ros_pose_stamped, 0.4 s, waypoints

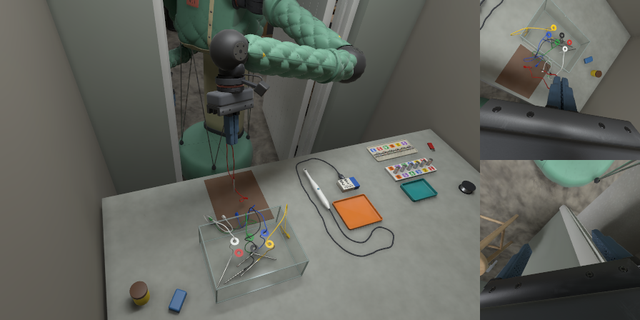R 306 -158 674, 13 10 -99, -18 98 8, 110. L 880 473 1154, 33 22 -92, 88 -41 22, 2. Camera 1409 684 1678, -65 -23 -72, -39 92 6
right_pose: {position: {x: 0.3063, y: -0.1581, z: 0.6737}, orientation: {x: -0.089, y: 0.993, z: 0.045, w: 0.068}}
right_gripper: {position: 0.1100}
left_pose: {position: {x: 0.8801, y: 0.4729, z: 1.1540}, orientation: {x: -0.815, y: -0.542, z: -0.204, w: 0.000}}
left_gripper: {position: 0.0016}

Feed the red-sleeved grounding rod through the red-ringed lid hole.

right_pose: {position: {x: 0.3063, y: -0.1581, z: 0.6736}, orientation: {x: -0.088, y: 0.993, z: 0.045, w: 0.069}}
left_pose: {position: {x: 0.9611, y: 0.5259, z: 1.1514}, orientation: {x: -0.833, y: -0.506, z: -0.222, w: -0.032}}
left_gripper: {position: 0.0045}
